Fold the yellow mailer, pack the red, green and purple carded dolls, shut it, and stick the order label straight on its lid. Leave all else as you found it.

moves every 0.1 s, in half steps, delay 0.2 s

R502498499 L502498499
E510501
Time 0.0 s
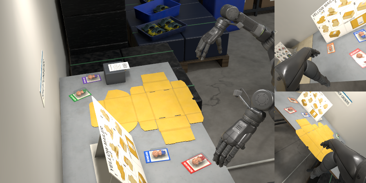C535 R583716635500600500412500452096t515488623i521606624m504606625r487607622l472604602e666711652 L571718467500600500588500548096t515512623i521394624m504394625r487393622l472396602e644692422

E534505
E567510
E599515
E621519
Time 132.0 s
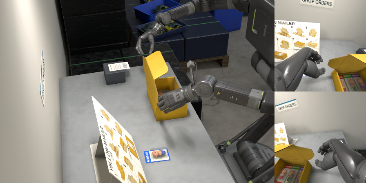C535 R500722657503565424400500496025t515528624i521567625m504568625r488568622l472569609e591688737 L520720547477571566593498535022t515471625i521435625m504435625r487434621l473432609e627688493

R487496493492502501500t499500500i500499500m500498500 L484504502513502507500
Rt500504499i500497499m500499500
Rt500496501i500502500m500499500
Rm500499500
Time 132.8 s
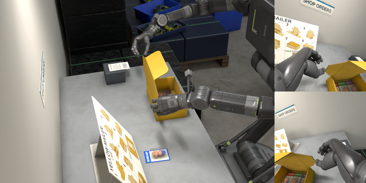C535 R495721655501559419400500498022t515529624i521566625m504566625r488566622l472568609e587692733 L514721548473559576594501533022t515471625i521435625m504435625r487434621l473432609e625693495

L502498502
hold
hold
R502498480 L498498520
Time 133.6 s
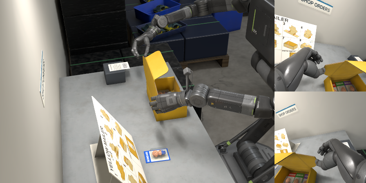C535 R495721650501559419400500498020t515529624i521564625m504565625r488565622l472567609e586692732 L513721553473559576594501533020t515471625i521435625m504435625r487435621l473433609e623694497

R509496477t501506499i500498500m500498500 L499498524t500497499i500501500m500501500
R506498487t500500501i500498500 L499496512t501492497i500504499m500502499
Rt500502500i500499500m500499500 Lt502481493i500509497m500505498
Rt501510497i500495498m500497499 Li500509497r500503500l500502500
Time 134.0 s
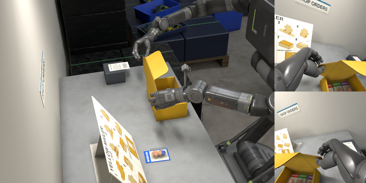C535 R496721644501559419400500498014t515534624i521562625m504563625r488561622l472564609e584692730 L512721559473559576594501533012t515465623i521438625m504438625r487438621l473436609e621695499

Rt501513496i500493498m500496499r500496500l500495500 Lt501492498i500504499m500503500l500503500
Rt502517493i500491497m500495498 Lt501492497i499506498m500503499
Rt501513495i499493498m500496499
Rt501512495i499493498m500497499r500497499 Lt501490496i499508498m500505499r500503500l500503500
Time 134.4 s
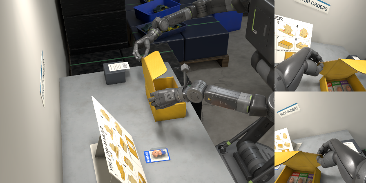C535 R496721644501559419400500498001t516542622i521557624m504560624r488559622l472561609e584692729 L512721559473559576594501533000t516456621i521442624m504440624r487440621l473439609e620695499

R504498502500502500500r500496498 L504498500500498500500
R514498504500510500500i500492497m500497499l500499500 L512498503502490500500t501489496r500502499
R524498505500520500500t501512495i500491497m500496499 L521500506502480500500t501488495i500509497m501505498r501503499l500502500
R534498502498528500500r500498499l500498500 L531500509502472500500t501487495
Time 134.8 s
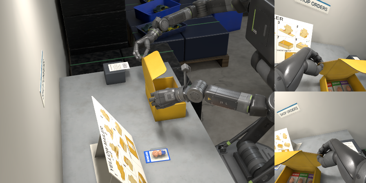C535 R496721644500559419400500499000t516543621i520556624m504558624r487557621l472559609e584692729 L512721559472559576594501534000t516456621i520443624m504442624r487442622l473441609e620695499

R538498500498532500500t501513495e535540508 L535500512502468500500r500502500
R541498496496536500500i499491497m500496499 L536500518502464500500
R541498490496538500500r501499500 L538500524504462502500t501486494m500506498l500501500
R544498481496540502500t502514494m500494498l500499500 L537498532504460502500
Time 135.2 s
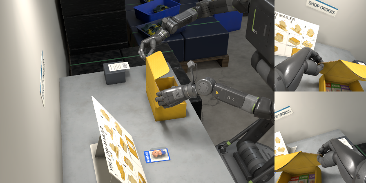C535 R502721644484558420402500519000t516543622i521556624m504558624r487557621l472557609e590695733 L517721561457558569585501552000t516456622i521444624m505441625r487441622l473443609e626702500

R545498475494540501500 L534498538506460503500r501504499e502564555
R541496472492536503500i500489496m501494498r500498499 L528498539506464505500e496558556
R531498473492528503500 L520498536507472507500t502486494i499511496e496548552
R523500474491522505500 L515500532507478509500e497542546
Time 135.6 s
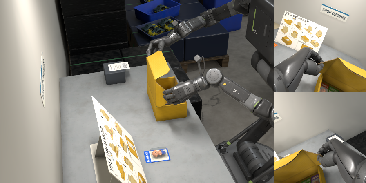C535 R510721642462556426411500546000t516544622i520556625m503557624r488557621l472556609e597708729 L524721565438556556567501574000t516456622i521443625m504442625r487443622l473444609e629714508

R519498476491520505500 L513500530505480509500e497538546
R519500476491520505500i499488495m500497499r500501501 L513500530505482507500m500503499r500502499
R519498474491518505500 L509500531505482507500
R517502472491518505500 L507502531505482509500
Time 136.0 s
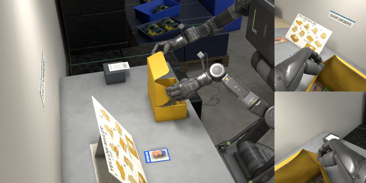C535 R514721639448550431420500560000t516543622i521556625m504556624r487556621l472556609e600718721 L526721570426550546553501584000t517456622i520442625m504444624r488445621l473444609e629723517

R515500471493520505500r500498499 L507502531505482509500
R515500469493520507500 L504502533505482509500
R514502467493518507500 L502504534503482508500t499484493m500502500
R512504467493518507500e506528442 L500504536503482508500
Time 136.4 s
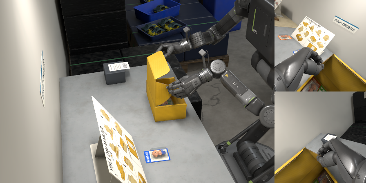C535 R517721634436544437430500571000t517543622i520557625m504556624r487556621l472556609e602727711 L527721575418544536541501591000t517457623i520442625m504444624r488447620l473444609e628730527

R512504467493518505500e505524440 L500504536503482508500
R509502471496514504500t499517493m500499500e503518454 L501502530503488506500
L500502520502496502500
hold
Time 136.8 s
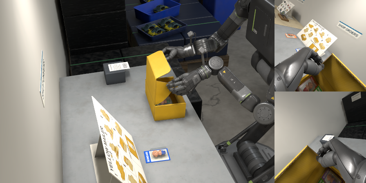C535 R518721630425538445441500581000t517541623i520557625m504556624r487555620l472556609e604733700 L527721580411538525527501596001t517458623i520441625m504443625r488447620l473444609e627734539

R501500490500496500500
Lt498482492i501512496
hold
R505500490t498515493i500488495 L501502510t498484492i501511496m500502499
R513508493t498514494i500489496m500499500 L511510511t497486494i500510497
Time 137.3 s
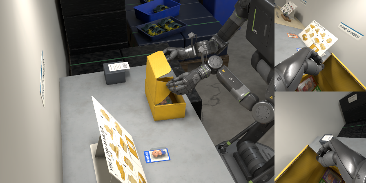C535 R518721629424537447443500582001t517541623i520558625m504556624r487555620l472556609e604734697 L527721580410537523525501597001t517458623i520441625m504443625r488447620l473444609e626735542

R523520494t497512495 L521520514t497488494i500509497m500502499r500499501
R535534496t498511495i500490497m500499500 L532534516t496489495e527508491
R540544498 L538544516i500509497e534510488
R540554498t498510496 L537556514t496490495i500508497m500501499r500501500e539510490
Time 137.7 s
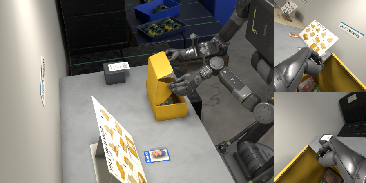C535 R521724630424537447443500582001t517541623i520558625m504557625r487555620l472556609e606734698 L530724581410537523525500597002t517458623i521440625m504442625r488446621l473444609e628736542

R534562498m500501500 L531562513t497490496m500501500e541510492
R524562499t498510496m500498499 L523562509e535506492
R514558502t499510496r500501501 L516556500e530504487
R508536505 L511536489i499508498m500503499e522500482
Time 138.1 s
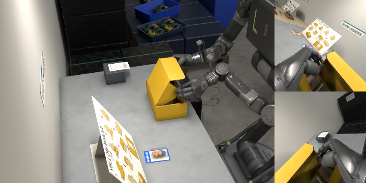C535 R529733631424536447443500582002t515541623i521559625m504557625r487555620l472556609e614736702 L538733583410536523525500597002t515458623i522439625m504443625r488447621l473444609e636738540

R503518506 L508520483t501491496i499508498e516496480
R499510506t501510496i499491497r500499500l496501501 L506512485t501491496l497499500e510496481
R500506504t502510496l493502501 L503506490t501494498i499505499m500502499l499500500
Rl497500500 Lt500497499i500501500m500499500l501500500
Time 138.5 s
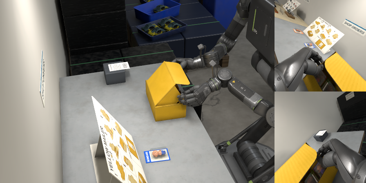C535 R531739633424536446442500582001t514540623i521557625m504555624r487556621l476555609e618736705 L540739580410536524526500597001t514458623i522442625m504443625r488447621l474444609e641738537

Lt499500500i500498500r500499500l502500500
R498502498 L502502498t499500500i500497500m500497501r500498500l501499500
L506502499t499499500i500499500m500499501r500499500l501500500
Rt503511496r500499500 L516502500t499499499i500499500m500499500r500499500l500499500
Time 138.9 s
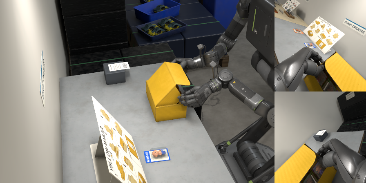C535 R531739633425537446442500581001t514540623i521557625m504555624r487555621l472555609e618736705 L541739579410537525527500596004t514460623i522441625m504443625r488446621l474444609e642738536

L529498493t499501499i500497500m500497500r500497500l500497500
L546490465t500509500i500493500m500493500r500490500l500493500
L551482437498504498500t500506500i500498500m500497500r500493500l499493500e548472429
Rt501512496r500499500 L532470429495514491500t501506499i500494500m500494500r500490501l498490500e530454407
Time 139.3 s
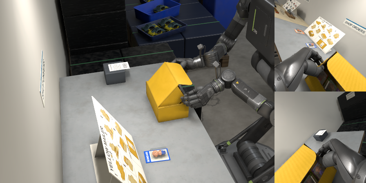C535 R531739633425537446441500581000t515540623i521556624m504555624r487554621l472555609e618736705 L545740579411537525527500596011t514465624i522438625m504440625r488444621l475442609e644738535

Ri500498500 L507460436490522485500t500495498i500497501m500497500r500495501l498493500e505440402
L490456449488528481500t499492497i499493500m500493500r500492500l499491500e488436408
Rt499521493m500499500r500499500l500499500 L484458462486532478500t498485497i499496500r500495500l499495500e481434417
Rt499511496i500494498 L482462482488534479500t500501500i500495500m500493500r500493500l500493500e473438433
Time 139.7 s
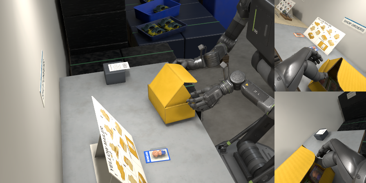C535 R531739632425537446441500581001t517537624i520551623m504555624r487553621l472555609e618736705 L550734567417545532537502593035t515482625i522432625m504434625r488433622l473431609e650731520

Ri500493497 L479464488488532481500t500503501i500497500e470436442
Rr500499500 L479464490488532481500t500507501i500495500m500494500r500494500l500494500
L479464490488532479500t500504501i500497500m500497500r500497500l500497500
L479466492488532479500t500506500i500494500m500495500r500494500l500495500
